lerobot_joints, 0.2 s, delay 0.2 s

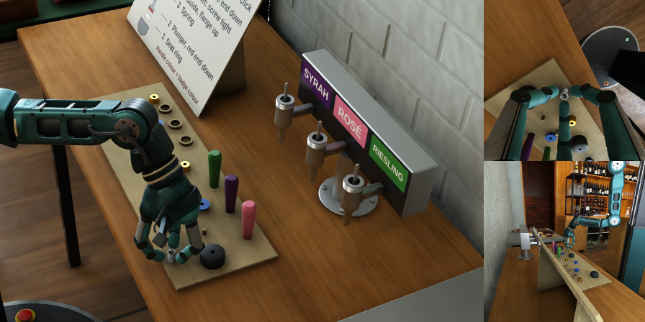R joints -11 -12 108 -21 -62 -147, 371 22 33, -1 0 -100, -95 31 0, 23, tips 0 -20 152, 17 10 152, -17 10 152. Torso joints 777. Base. Camera 709 -799 1010, -20 72 -66, 95 30 4
{"j1.pos": -11.0, "j2.pos": -11.7, "j3.pos": 108.1, "j4.pos": -20.6, "j5.pos": -62.0, "j6.pos": -147.1, "grip.pos": 16, "thumb_x.pos": 0.0, "thumb_y.pos": -19.7, "thumb_z.pos": 152.1, "index_x.pos": 17.1, "index_y.pos": 9.9, "index_z.pos": 152.0, "middle_x.pos": -17.3, "middle_y.pos": 10.0, "middle_z.pos": 152.1, "t1.pos": 776.5, "forward.pos": 0.0, "left.pos": 0.0, "turn_left.pos": 0.0}

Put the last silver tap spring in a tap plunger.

{"j1.pos": -10.9, "j2.pos": -11.8, "j3.pos": 107.7, "j4.pos": -20.7, "j5.pos": -61.5, "j6.pos": -147.0, "grip.pos": 11, "thumb_x.pos": 0.0, "thumb_y.pos": -15.7, "thumb_z.pos": 152.2, "index_x.pos": 14.1, "index_y.pos": 7.9, "index_z.pos": 152.0, "middle_x.pos": -13.3, "middle_y.pos": 8.0, "middle_z.pos": 152.1, "t1.pos": 776.5, "forward.pos": -0.1, "left.pos": 0.0, "turn_left.pos": 0.0}
